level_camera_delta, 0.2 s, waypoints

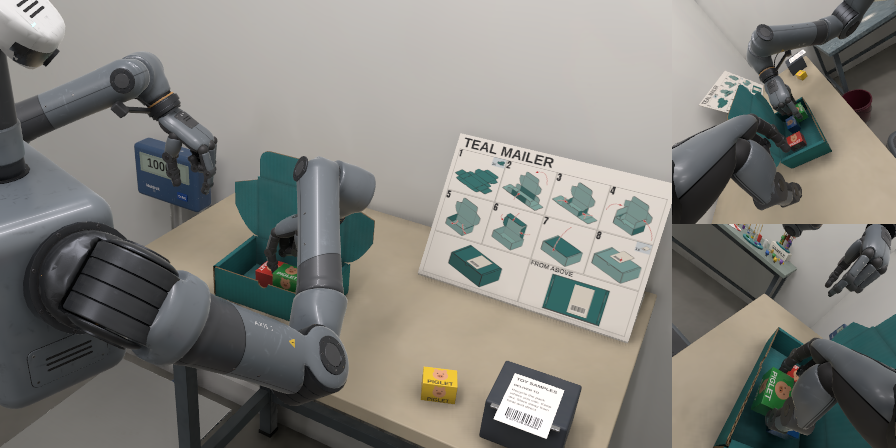R -47 718 1138, 0 100 -2, -83 1 56, 33, tips 16 12 124, 26 77 125, 6 45 64, -14 43 57. L -244 602 1253, -2 100 -1, -96 -1 27, 29, tips 17 -15 123, 26 -77 125, 6 -44 75, -13 -40 66. Base. Camera 801, 2 48 88, 100 -5 0

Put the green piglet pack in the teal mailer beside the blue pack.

R501528500501500500485t502510499i499490498m500500499r500500499 L500500500500500500501t500500500i500500500m500500500r500500500 B500500500
